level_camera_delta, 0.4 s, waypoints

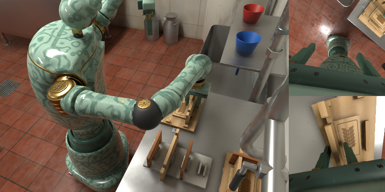R 167 700 620, 0 100 -1, -92 1 40, 36. L -2 459 873, 0 100 0, -2 0 -100, 110. Base. Camera 758, -4 72 70, 100 6 0

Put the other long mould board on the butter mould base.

R499480499500500500500 L500500500 B500500500
